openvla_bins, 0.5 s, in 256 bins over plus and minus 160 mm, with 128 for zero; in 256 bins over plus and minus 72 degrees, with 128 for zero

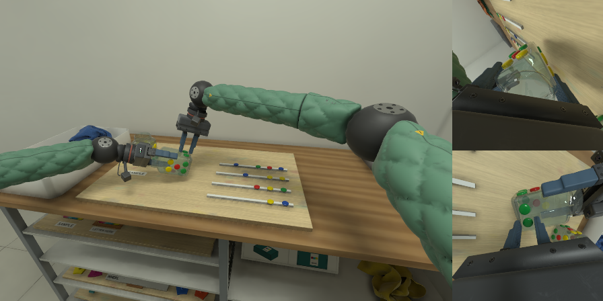R -147 -4 753, -33 89 32, -89 -18 -42, 27. L -202 37 738, 89 18 41, -45 32 83, 100. Camera 1264, 0 -89 -45

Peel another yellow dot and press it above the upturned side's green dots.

150 116 120 129 132 127 63 128 128 128 128 128 128 208
